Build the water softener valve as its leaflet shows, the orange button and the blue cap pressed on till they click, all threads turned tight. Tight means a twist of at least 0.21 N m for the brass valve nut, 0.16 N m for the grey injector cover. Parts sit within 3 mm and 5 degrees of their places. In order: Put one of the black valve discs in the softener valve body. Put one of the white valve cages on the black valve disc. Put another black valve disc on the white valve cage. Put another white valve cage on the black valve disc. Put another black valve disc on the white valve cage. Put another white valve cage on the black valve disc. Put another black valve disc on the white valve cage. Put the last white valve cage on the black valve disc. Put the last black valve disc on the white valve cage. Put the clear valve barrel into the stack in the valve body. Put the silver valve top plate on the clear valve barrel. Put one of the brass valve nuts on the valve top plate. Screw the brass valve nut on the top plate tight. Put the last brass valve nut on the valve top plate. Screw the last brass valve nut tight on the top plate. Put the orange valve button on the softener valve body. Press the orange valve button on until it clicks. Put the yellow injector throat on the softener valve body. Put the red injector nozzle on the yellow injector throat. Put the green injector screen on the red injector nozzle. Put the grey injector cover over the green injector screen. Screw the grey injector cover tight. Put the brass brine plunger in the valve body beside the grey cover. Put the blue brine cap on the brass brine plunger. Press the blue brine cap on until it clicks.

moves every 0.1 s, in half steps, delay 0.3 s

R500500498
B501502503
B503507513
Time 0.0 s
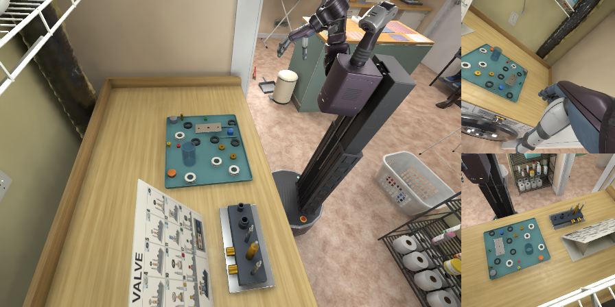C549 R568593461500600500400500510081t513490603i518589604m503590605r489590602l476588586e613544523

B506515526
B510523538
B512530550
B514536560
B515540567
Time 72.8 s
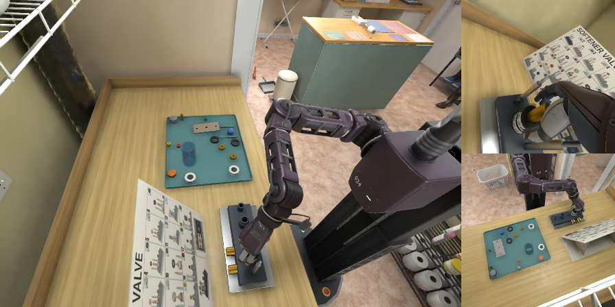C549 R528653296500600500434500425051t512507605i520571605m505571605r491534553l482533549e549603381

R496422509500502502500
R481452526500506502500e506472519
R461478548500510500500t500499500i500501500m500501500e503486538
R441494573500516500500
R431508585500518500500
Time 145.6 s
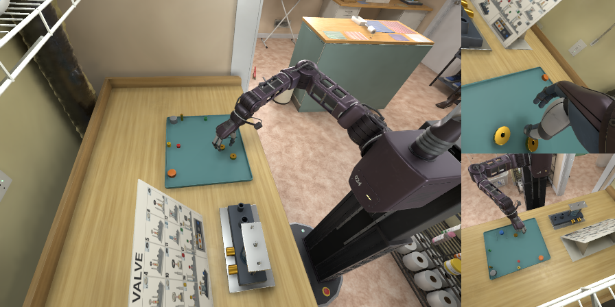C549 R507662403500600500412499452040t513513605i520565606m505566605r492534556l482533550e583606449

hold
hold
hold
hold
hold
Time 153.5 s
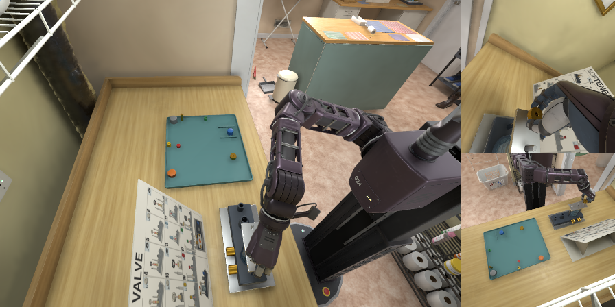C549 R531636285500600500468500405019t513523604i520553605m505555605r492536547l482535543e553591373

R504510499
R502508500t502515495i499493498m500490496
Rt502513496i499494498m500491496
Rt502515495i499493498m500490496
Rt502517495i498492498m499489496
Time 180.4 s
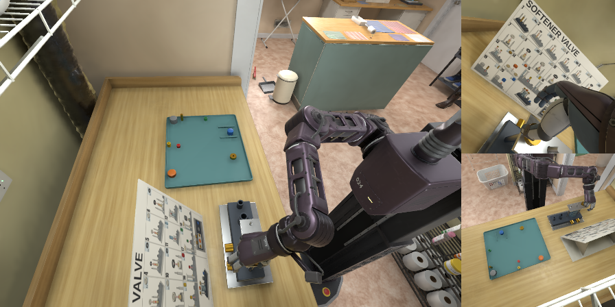C549 R523640285500600500401500486041t517514604i520568605m506568605r492534555l482533550e557591358

R519498504t482495497e504494497
R520498510t485495497
R514498509t494496499
R509498502t508497502
Rt515498503
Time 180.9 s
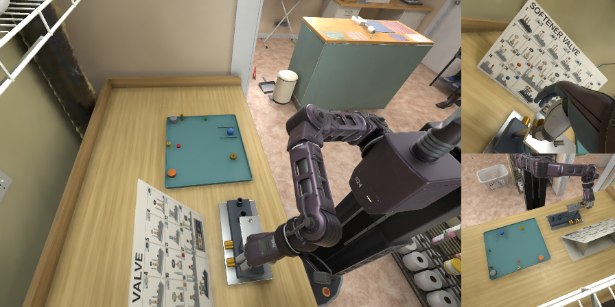C549 R528640285500600500401500486041t497514602i520568605m506568605r492534555l482533550e558589357

Rt515499502
R504500499t512500501
Rt507500501
hold
hold
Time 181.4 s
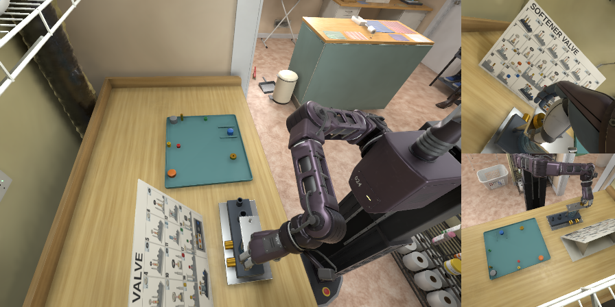C549 R529639286500600500401500485044t507511604i520568605m506568605r492534555l482533550e558589357

hold
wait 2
R503502518t500503500i500498500m500498500
R504502532500494500500t501514498i499493500m499493499r500500499l501500499
R503500526500462500500t500505499i500498500m500497499r499500500l501500500e484492556
R502500510500426500500t501516497i499491499m500491498r500500498l500500499e480502565
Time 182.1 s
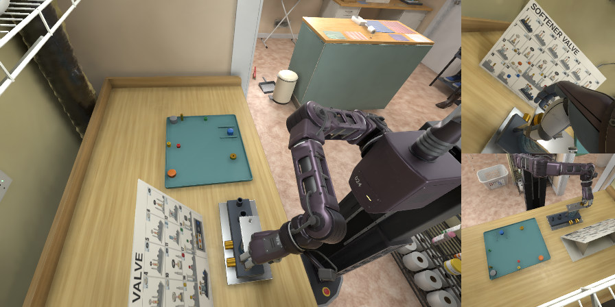C549 R529640286500600500401500485044t512511605i520567605m506568605r492534555l482533550e557588358

R502500502500406500500t500496501i501500500m500500501r500500501l500500501e477520568
R502500500500402498500
R502500500500402498500t499491501r500500501
R502500498500402500500t500496500i500501500
R502498498500404500500t500499500
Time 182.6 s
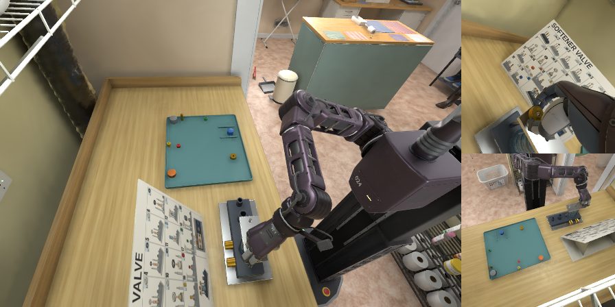C549 R530640290500600500422500438027t513521604i520561605m505561605r492534555l482533550e552592374

R502498498498410500500
R504500497498440500500
hold
hold
Rt500505500i500496500m500495500
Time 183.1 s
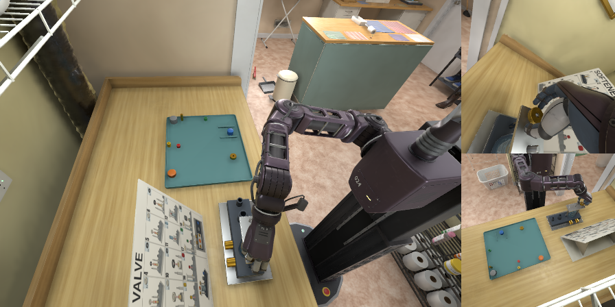C549 R529640290501600500492500400035t513515604i520563605m505563605r492534556l482533550e549605376

hold
R500500500t500505500i500496500m500494500
Rt500502500i500496500m500494500
Rt500499500i500496501m500494500
Rm500494500
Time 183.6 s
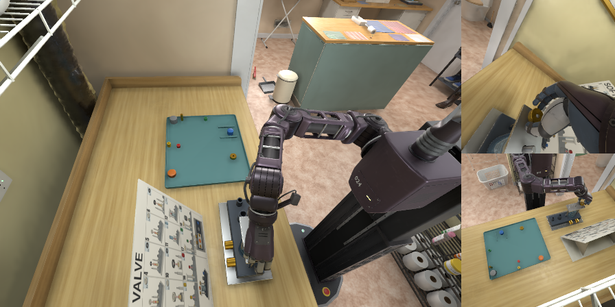C549 R529640290500600500497500400028t513519605i520559605m505559606r492534556l482533550e549605375

Ri500495500m500500499
Ri500493500
Ri500493500
Ri500494500
Rt500508499i499496498m500496499
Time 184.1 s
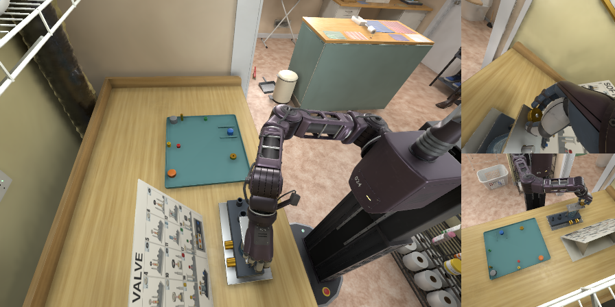C549 R529640290500600500497500400024t513518605i520554606m505555606r492534556l482533550e549605375

Rt501516497i498493497m500493498r500500498l500500498
Rt501517496m500492498l501500498
Rt502518495i498491496m500492497r500500497
Rt502521494i498489496m499490496l501500498
Rt502522493i498489495m499489495r500500498
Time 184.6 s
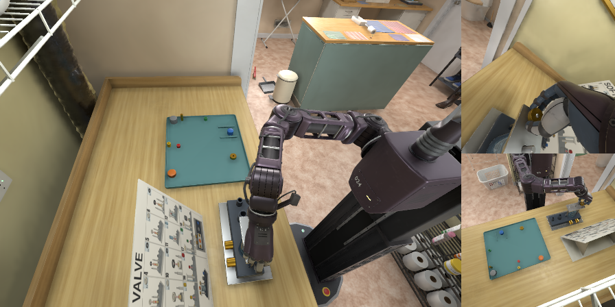C549 R529640290500600500497500400019t513520605i520550606m505555605r492534555l482533549e549605375

Rr500500498l500500498
R502498500500502500500t503525491i497488495m500488495r500500498l500500498
R502498500500514500500t503528489i497487495m500486494r500500498e501484506
R502498500500528500500t503526490i497488495m499487494r500500498l500500498
R502498498500534502500t502522492i497489496m499488495r500500498
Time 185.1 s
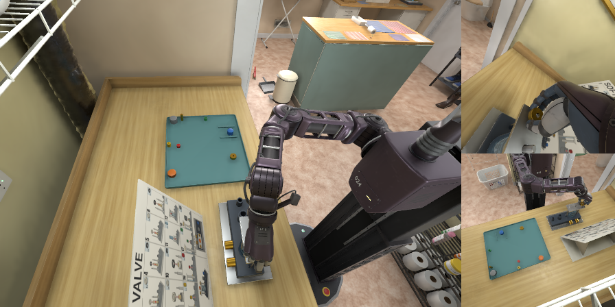C549 R530640290500600500497500400018t513521604i521549605m505554605r492534552l483533547e549605376

R504498497500536500500t502520493i497490496m499489495r500500498l500501498
R502498500500536500500r500501498
R502498500500536500500t503521493
R502498500500536500500l500501499
R502498500500536500500t504524491i498488495m500487494r499501499e509470492
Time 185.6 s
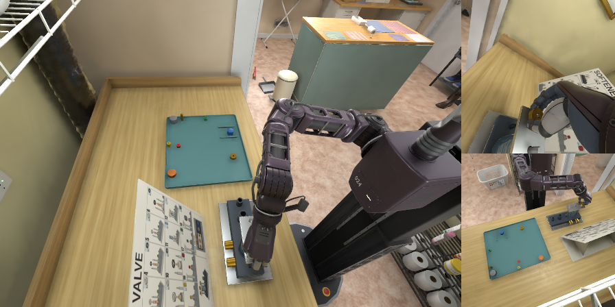C549 R530640290500600500472500404018t512522604i520549605m505555605r492534549l482533544e550599378

R504498499500536500500t504522493i498489496m500487495
R504498499500536502500t505525491i498488495m499486494l500501500
R504498499500536500500t505528489i497487495m499484493r500501500
R502498500500536500500t507530488i497486494m499483492
R502498500500536500500
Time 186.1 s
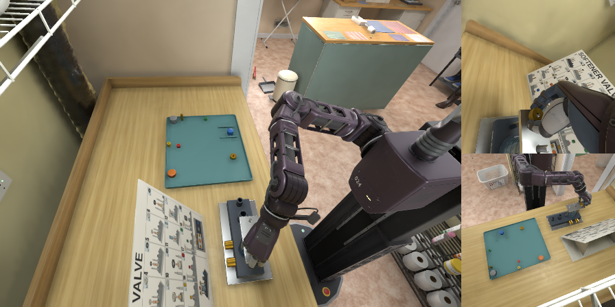C549 R530640289500600500443500418018t511522604i520549605m506555605r491535547l482535543e552593376

R502498502502536500500
R502498502502536500500
R501498504500536500500t500526489i498487495m497479490
R500498508500538500500t499522489i498487495m497482493e512482477
R500498512500538500500t497514493m497483493
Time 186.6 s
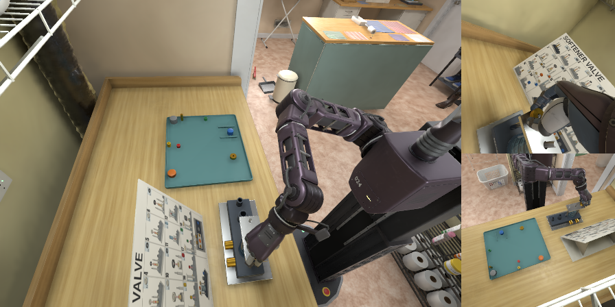C549 R530640289500600500420500439011t516527603i519546604m507555605r492536547l482535543e554589371

R505498513502536500500t496514493i496486494m496484493
R505498513502536500500m498482492
R505500515502536500500t498515492i493485493m497481491
R503500518502536500500i493486494
R504498520500528500500t501511494i494488495m499481491
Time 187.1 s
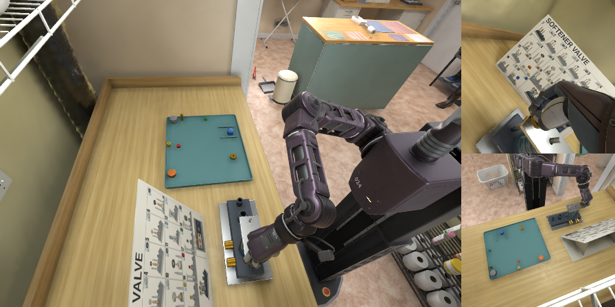C549 R529640287500600500405500467000t518541599i523544605m506553606r492536547l482535543e557586364

R503498518500520500500
R502498518502516500500i497485493m497482491
R501500516502514500500t503512494i496485493m497482491
R501500514502512500500t503512493m497482490
R500500512500514500500m498482490e506496489
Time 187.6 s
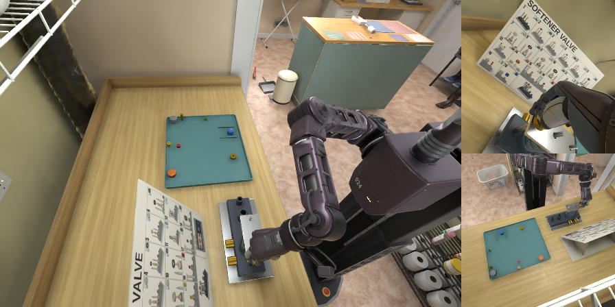C549 R529640287500600499400500491000t513546598i518540604m507549606r492536547l482535543e558586359

R502500512500522500500t503514492m498482490e515486481
R504500509502530498500t503515492i494486493m498482490e524478469
R504500509502536498500e532476463
R504500509500534500500i494487493m498481490e532480463
R506500509500522500500t504516491i495488494e520488478
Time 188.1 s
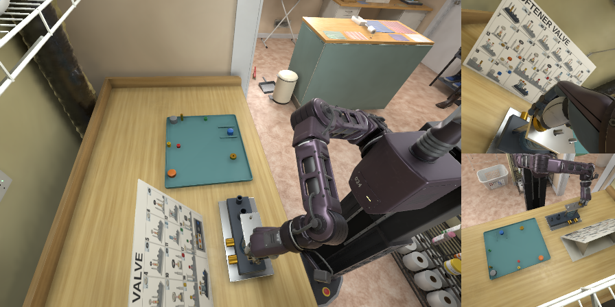C549 R529640288499600500400499506000t513544599i520538604m506547606r492536547l482535543e562583354

R506498511t503516490
Rt503516490m499483490
R503498506500500500500i495488493
R505498503i496488494
R505498503t502516489
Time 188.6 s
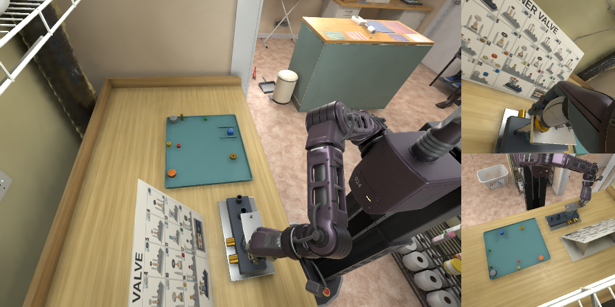C549 R528640288499600499403499525000t513544599i520539605m505544606r492536547l482535543e566580349

hold
Rt502515489i498487494
Rt501513490i499488494m499486491
R504500499t500506495i502495498m499491495r500500501l501499502
R504498499t499493501i506504501m500500499r500499505l501497503
R504496499t498486503i506510503m502505501l500499505
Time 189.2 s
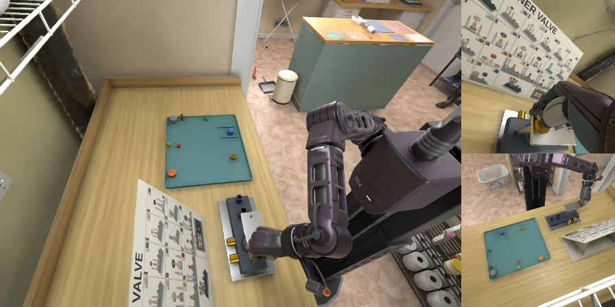C549 R528640288499600499403499525000t512545598i517540605m504543605r492536547l482535543e566581349

R504490501t498487503i505511503r500498506l500499503
R504480501t497487503i503508502r500499504l500500502
R502478500t499494502i501502500l500500501
R502486500t501498502i499499500l500500501
R502494500t501489502i498511501m500510499r500500501l500500501
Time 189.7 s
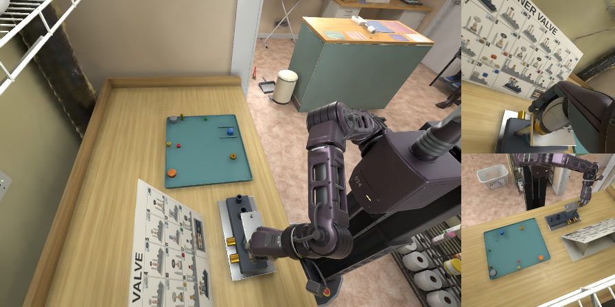C549 R529638288499600499403499525001t510534600i523548607m505547606r492534553l482533547e566580348

Rt502480502i498518501m500520500l500500501
Rt501482501i499518500m500518499
Rt501488501i499513499m500512500l501500501
Ri499505498
Ri499501498
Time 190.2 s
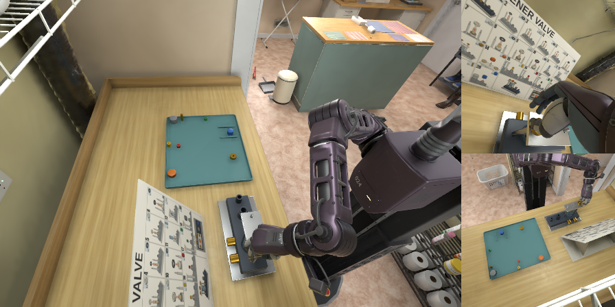C549 R528636288499600499403500525030t511518603i522561608m505560606r492534555l482533549e567579349

Ri499499499
Rt501501501i499499499
hold
hold
hold
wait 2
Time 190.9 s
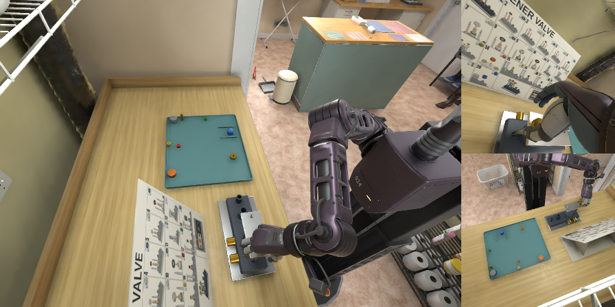C549 R529636288499600499403500525043t512511605i520567605m505568606r492534556l482533550e567579349

R500500500
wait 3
R511498504t500501500m500499500e505490503
R518498509t501509499i499496500m500495499r500500499e505484507
R520498510t500504500i500496500m500496500r500501500e504484509
R518502511t501511499i500494500m500494499r500500499e502490508
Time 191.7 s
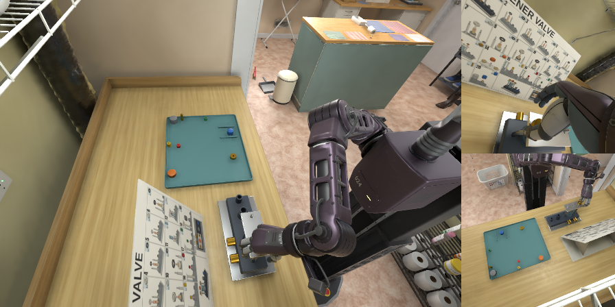C549 R529636288499600499403500525043t512511605i520567605m505568606r492534556l482533550e567579349

R511514506t500499500i501500500m500499500r500500501e497502505
R505526503502492498500i500500501e485516507
R502524500502460498500i500501500e459532541
R502512500500422498500e438548577
R500500502498402500500e443542593
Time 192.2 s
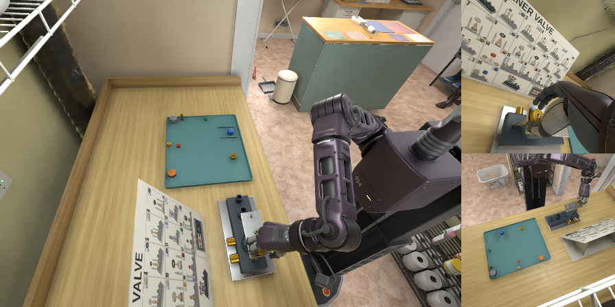C549 R532639290500600500403500523033t513518604i520563605m505563605r492534556l482533550e566578351

R501498504498398500500r500500499
R502498502500400500500
R504500497500398500500
R504500497500398500500
R502500500500400500500
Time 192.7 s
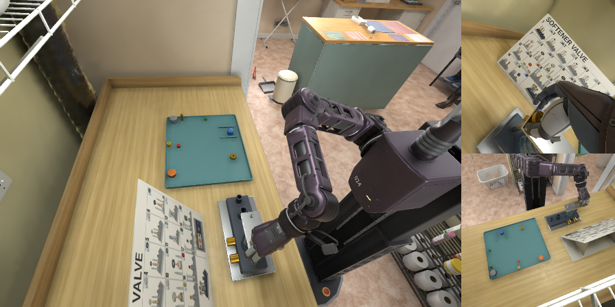C549 R532640291501600500416500446035t513516604i520563605m505563605r492534555l482533550e554588371

R500498500500398500500
R500500498500404500500
R498500498498438500500t496501500
R499500496498474498500t495503500
Rt494505500
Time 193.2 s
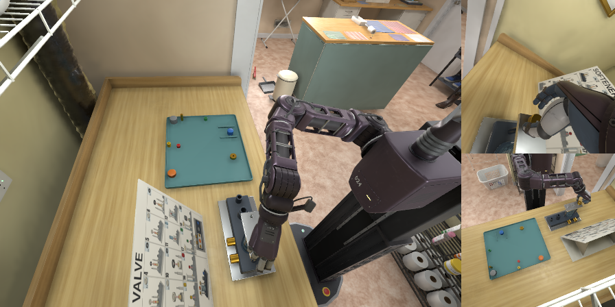C549 R532640291500600500490500401038t517513605i520563605m505563605r492534555l482533550e549602378

R501500496502500500500t493506499
Rt493507499
Rt492508499
R500502498t492508499
R496502509t492509499e500492510
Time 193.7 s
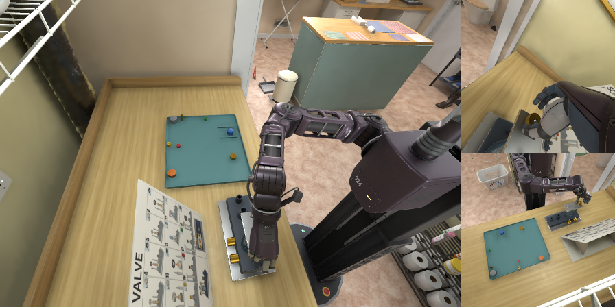C549 R532640291500600499501499400039t516512605i520563605m505563605r492534555l482533550e549605377

R491500518t492509498
R492500514
Rt499503499
R504500499t504497501
Rt505502501i500495500m500495500
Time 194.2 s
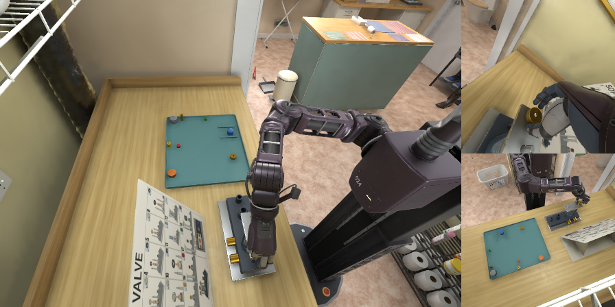C549 R531640294500600499501499400030t507520603i520563605m505563605r492534555l482533550e549604380

hold
Ri500495500
Rt501499500i500495500m500495500
Ri500495500m500495500
Ri500495500
